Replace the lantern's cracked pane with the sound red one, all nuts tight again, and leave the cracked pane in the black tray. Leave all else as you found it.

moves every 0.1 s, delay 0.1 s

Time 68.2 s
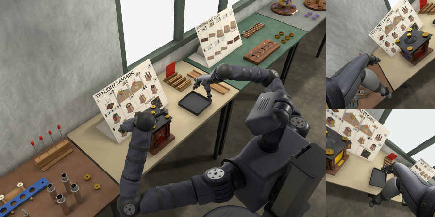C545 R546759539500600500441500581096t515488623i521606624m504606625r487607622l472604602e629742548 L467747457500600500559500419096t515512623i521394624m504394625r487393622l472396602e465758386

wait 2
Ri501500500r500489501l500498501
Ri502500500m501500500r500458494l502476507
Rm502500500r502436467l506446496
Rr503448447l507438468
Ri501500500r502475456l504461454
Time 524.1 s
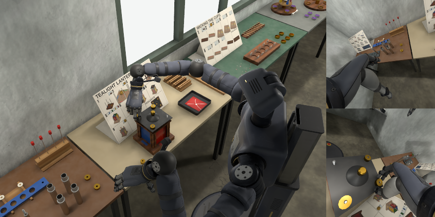C545 R465774516500600500487500401027t515526624i524568626m506568625r490540566l478539559e540736561 L472734390500600500597500474096t515512623i521394624m504394625r487393622l472396602e515745334

hold
Rt500504501i500494500m500496501
R500500500500501500500
R500500500500502500500t500504500i499493499m500496500
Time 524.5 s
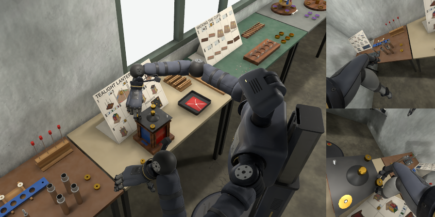C545 R465774516500600500487500401023t515528625i524565626m506566625r490540566l478539559e540736561 L472734391500600500597500474096t515512623i521394624m504394625r487393622l472396602e515745334

R501500501500502500500t500506500i499498500m500494500
R500500501500504500500t500503499i499497499m500498499
R500500501500507500500t500507498i499495499m500497499r500500499l501500499
R500500501500514500500t501511496i499492497m500495497r500500497l501500497
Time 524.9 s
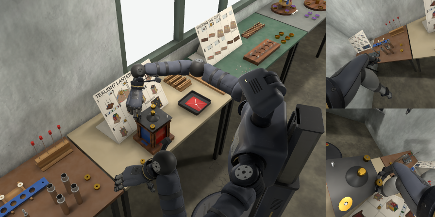C545 R465774516500600500482500402019t515530625i524564626m506564626r490540566l478539559e540736562 L472734390500600500597500474096t515512623i521394624m504394625r487393622l472396602e515745334

R500500501500523500500t501510497i499493498e516496516
R500500501501534500500r500500497
R500500501501542500500i499493498r500500497l501500498
R500500501500544501500t502511497i499492498m499494498l501501498e522485516
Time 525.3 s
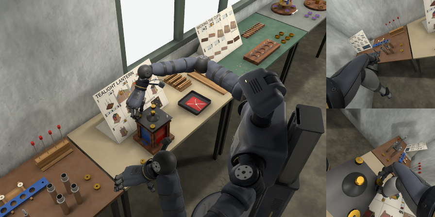C545 R465774516501600501445501416017t515531624i524564626m507563625r490540563l479539556e546734567 L472734390500600500597500474096t515512623i521394624m504394625r487393622l472396602e515745334

R500500501500543501500t502512497i498491498r500500497l500500498
R500500501500542501500r500500497l500500498
R500500500500542500500l500500498
R500500501500543500500t502513496r500501497l500501498
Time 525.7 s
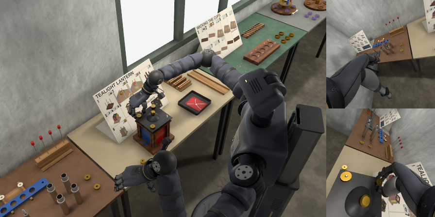C545 R465774516500600501409500458017t515531624i524563626m506562625r490540560l479540554e553728572 L472734390500600500597500474096t515512623i521394624m504394625r487393622l472396602e515745334

R500500501500546500500l500501498
R500500501500550500500
R500500501500553500500
R499500500501554500500r499501499l500501499
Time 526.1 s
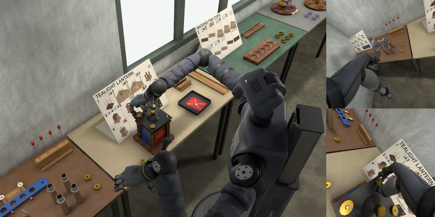C545 R466774516500600500406500534016t516531624i524563626m506562625r490541557l479541552e547724567 L472734390500600500597500474096t515512623i521394624m504394625r487393622l472396602e515745334

R499500501501554500500t501511497m500497499e466495463
R500500501500554500500t501511497i499493497m500498499e469493461
R500501501500554500500t501512497r500502499e472484457
R500501501500554499500t501514496i499493498m500497499e476474453
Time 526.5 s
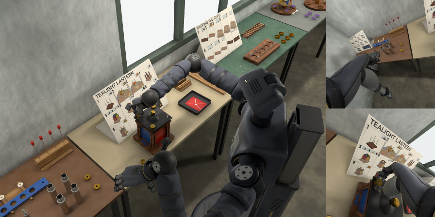C545 R465775515500600500459500591017t515530624i524562626m506561625r490542556l478542551e534722553 L472734390500600500597500474096t515512623i521394624m504394625r487393622l472396602e515745334

R501500501500554499500t502514496e480474451
R501500501500554499500e483487455
R500500501500547500500e486499464
R500500501500537500500
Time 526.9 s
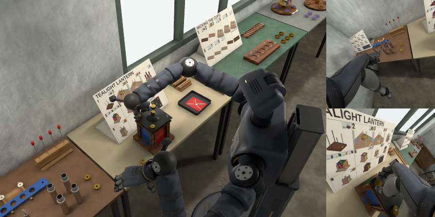C545 R465774515500600500527500596017t514530624i524562626m506561625r490543556l478542551e525713533 L472735390500600500597500474096t515512623i521394624m504394625r487393622l472396602e515745334

R501500501500523500500
R501500501499510500500
hold
hold
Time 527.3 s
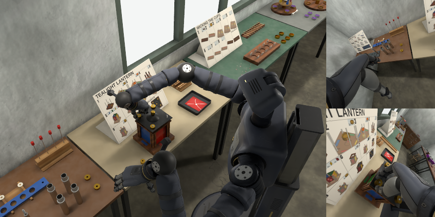C545 R465774515500600501561499580017t514530624i524562626m506561625r490543556l478542551e522716526 L472734390500600500597500474096t515512623i521394624m504394625r487393622l472396602e515745334

R501500501499497500500t503510497i499495498m500498499
R501500501499492500500t501503500i500499500m500499500
R501500502499483500500t500499500i500501500m500501500
R500500501499473499500t499498500i500502500m500503500e508487513
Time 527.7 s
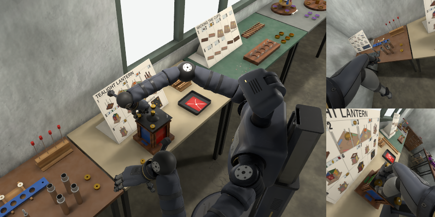C545 R465774515500600501554499584018t515529625i524562626m506561625r490543556l478542551e522715527 L472734390500600500597500474096t515512623i521394624m504394625r487393622l472396602e515745334

R500500501499461499500t499498500i500504500m500504500
R500500500500451500500t499497499i500505500m500505500
R501500500500447500500e522484534
R501500500499447500500t500498499
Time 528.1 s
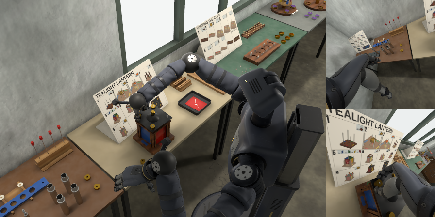C545 R465774516500600501495499600026t514525624i524567626m506566625r490543556l478542551e527709536 L472734390500600500597500474096t515512623i521394624m504394625r487393622l472396602e515745334

R501500500499447500500t501500500i500502500r500498504l500499503e527492538
R500500500500447500500t501501500i500501499
R500500500500447500500r500498507l501498506e531502539
R500500500499448500500i499500500r500500504l500499504
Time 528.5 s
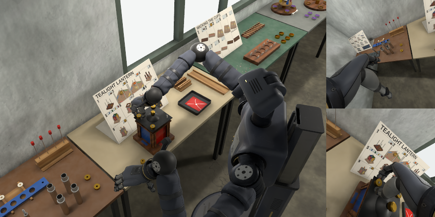C545 R465775516500600501425499566028t515525624i524568625m506567625r490541559l478541553e539706552 L472734391500600500597500474096t515512623i521394624m504394625r487393622l472396602e515745334

R500500501499449500500m500501500r500500504l500500503
R500500501499451500500i500499500r500500502l500500502e525513527
R500500501499455500500i500499500r500500502
R499499500499460500500r500500502
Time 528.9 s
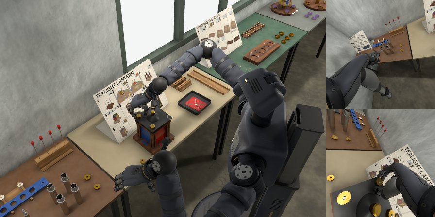C545 R466775516500600501400500497028t515525624i524568625m506568625r490541564l478540558e550710566 L472734391500600500597500474096t515512623i521394624m504394625r487393622l472396602e515745334

R499500500499462500500l501500501
R499500501499463500500r500499501
R499500501499462500500r500499501e493539504
R499500500499460500500l500499501e487548499
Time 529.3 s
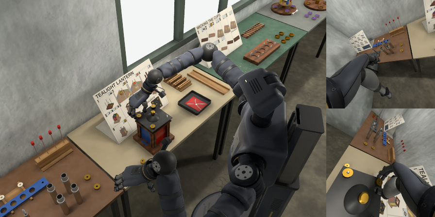C545 R466774516500600501417501444028t515525624i524568625m506568625r490541566l479540559e553718570 L472734391500600500597500474096t515512623i521394624m504394625r487393622l472396602e515745334

R500501501500456499500e479544489
R500500501500454500500
R500501500499459500500
R500500499500470500500
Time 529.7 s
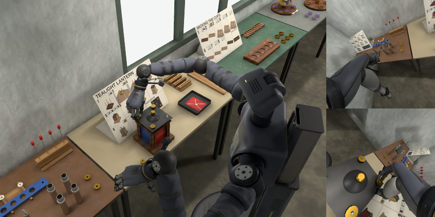C545 R465774516500600500467500405028t515525624i524568625m506568625r490540566l479539560e545735567 L472734391500600500597500474096t515512623i521394624m504394625r487393622l472396602e515745334

R500500499500484500500
R500499500
hold
hold
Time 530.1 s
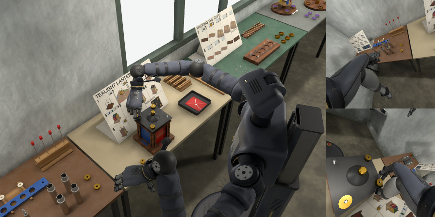C545 R465774516500600500488499401028t515525624i524568625m506568625r490540566l479539560e540736561 L472734391500600500597500474096t515512623i521394624m504394625r487393622l472396602e515745334

Rt500504500i500495500m500496500
R500500500501501500500
R500500500501502500500i500495500m500496500
R500500501500502500500t500503500i500497500m500495500
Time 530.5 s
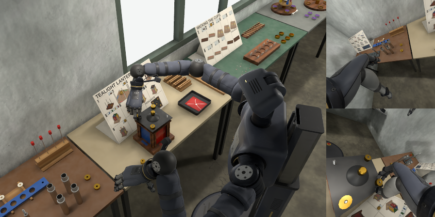C545 R465774516500600500487500401021t515528624i524564626m506565625r490540566l479539560e540736561 L472734391500600500597500474096t515512623i521394624m504394625r487393622l472396602e515745334

R500500501500504500500t500503500i500500499m500501500
R500500501500507500500
R500500501500514500500t500501500i500497499m500498499
R500500500500522500500t501505498i499494499m500493498r500500498l500501499
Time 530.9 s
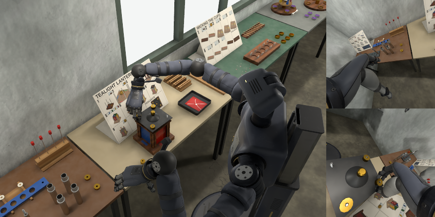C545 R465774516500600500478500402020t515530624i524565625m506566625r490540566l479539560e541736563 L472734391500600500597500474096t515512623i521394624m504394625r487393622l472396602e515745334

R500500500500533500500t501507498i499492499r500500497l501500497e523492519
R500500501500542500500t501506498i499494499
R501500501500545501500t501507498r500500497l501501497
R500500501500543501500t501509498r500500497l501501497
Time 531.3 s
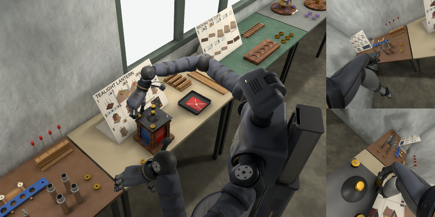C545 R465774516501600501432501426017t515531624i524562626m506563625r490540563l479539557e549733569 L472734390500600500597500474096t515512623i521394624m504394625r487393622l472396602e515745334

R500500501500542500500t501510497i498493498m500494498
R500500501500542500500t502511497r500500497l500500498
R500500501500543500500l500500498
R500500501500546500500r500501497l500500498
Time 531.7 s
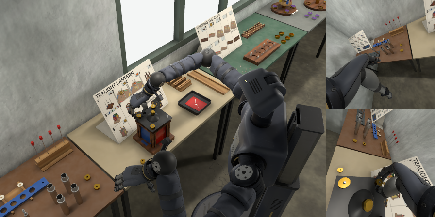C545 R465774516500600500404501472016t515531624i524562625m506563625r490540560l479540554e552727572 L472734390500600500597500474096t515512623i521394624m504394625r487393622l472396602e515745334

R500501501501550500500t501510497l500501498
R500500501501553500500
R500500501500554500500r499501498l500501499e468491468
R500500501500554500500
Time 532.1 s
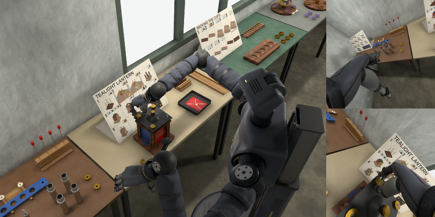C545 R465774515500600500410500543017t516531624i524562626m506562625r490541558l479541552e544724564 L472734390500600500597500474096t515512623i521394624m504394625r487393622l472396602e515745334

R500500501501554500500e468496461
R501501501501554500500t500512497m500497499r500502499l500501499e471487457
R501501501501554499500e477475454
R501501501500554499500e481474452
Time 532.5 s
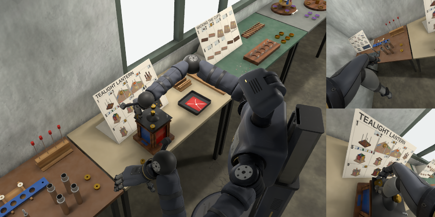C545 R465775516500600500468500595017t515530624i524561625m506562625r490542556l478541551e531720548 L472734391500600500597500474096t515512623i521394624m504394625r487393622l472396602e515745334

R501500501500553500500e483486456
R501500501500546500500e486499465
R501500501500536500500
R501500501500523500500e494504485
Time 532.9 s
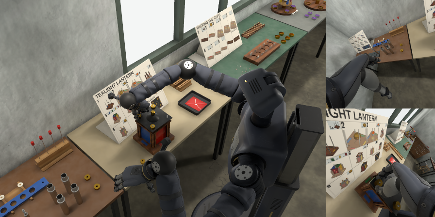C545 R465775516500600500549500587017t514530624i524561625m506562625r490543556l478542551e523714530 L472735390500600500597500474096t515512623i521394624m504394625r487393622l472396602e515745334

hold
hold
hold
R501500500500500500500
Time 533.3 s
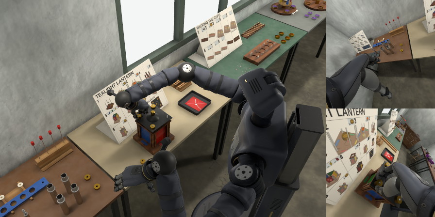C545 R465775516500600500561500579017t514530624i524561625m506562625r490543556l478542551e522715526 L472734390500600500597500474096t515512623i521394624m504394625r487393622l472396602e515745334

hold
hold
Rt503513496i499495498
hold
R501500501500498500500t501507498i499497499m500498499
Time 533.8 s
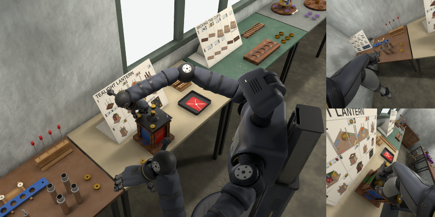C545 R465775516500600501561499579017t514530624i524561625m506562625r490543556l478542551e522715525 L472734391500600500597500474096t515512623i521394624m504394625r487393622l472396602e515745334

R501500501500495500500t499500500i500499500m500499500
R501500501499488500500t499498500i500501500m500501500
R501500501499478500500t499498500i500503500m500503500
R500500501500467500500t499497500i500504500m500505500
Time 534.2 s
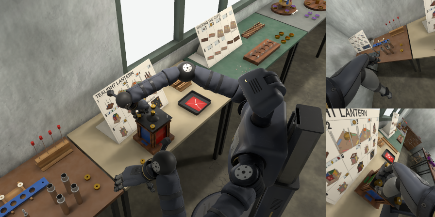C545 R465775516500600501558499582018t515529624i524561625m506562625r490543556l478542551e522714527 L472734390500600500597500474096t515512623i521394624m504394625r487393622l472396602e515745334

R500500500500456500500m500504500e515481524
R500500500500449500500
R501499500499447500500i500502500m500501500r500499501l500499501
R501499500499447500500t501501500i500502500m500501500r500499502e526488537
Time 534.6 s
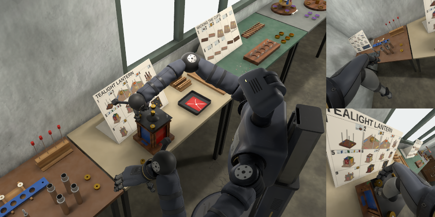C545 R465775516500600501497499600026t514525624i524565625m506567625r490543556l478542551e528707537 L472734390500600500597500474096t515512623i521394624m504394625r487393622l472396602e515745334

R500500500500447500500r500498506l501498505
R500500500500447500500r500499504l501499504e530499539
R500500500499447500500r500499507l501498506
R500500501499449500500e530509536
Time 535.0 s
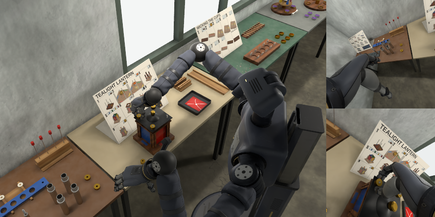C545 R465775516501600501426500568026t515526624i524567625m506568625r490541560l479540555e540704553 L472734390500600500597500474096t515512623i521394624m504394625r487393622l472396602e515745334

R500500501499452500500r500499504l500499504
R500499501499454500500r500500502
R499500501499458500500
R499500501499462501500e510515513
